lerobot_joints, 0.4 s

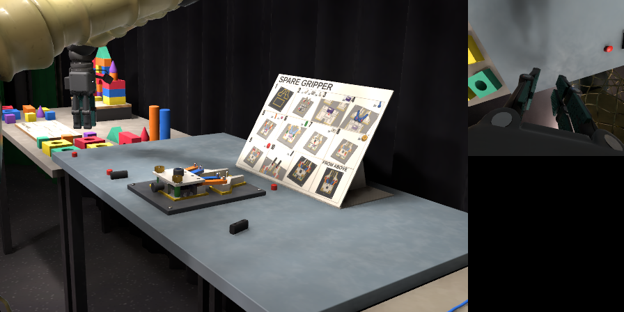R joints 109 -4 74 100 -73 -71 140, 529 301 117, 0 -1 -100, -67 -75 1, 33. Torso joints 616. Base. Camera -122 -1125 408, 63 73 -25, 76 -65 2
{"j1.pos": 108.8, "j2.pos": -3.7, "j3.pos": 73.9, "j4.pos": 100.4, "j5.pos": -73.3, "j6.pos": -70.7, "j7.pos": 140.2, "grip.pos": 29, "t1.pos": 616.0, "forward.pos": 0.0, "left.pos": 0.0, "turn_left.pos": 0.0}

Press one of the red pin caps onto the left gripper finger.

{"j1.pos": 105.0, "j2.pos": -9.5, "j3.pos": 71.6, "j4.pos": 94.4, "j5.pos": -75.8, "j6.pos": -68.6, "j7.pos": 137.2, "grip.pos": 29, "t1.pos": 614.2, "forward.pos": 0.0, "left.pos": 0.0, "turn_left.pos": 0.0}
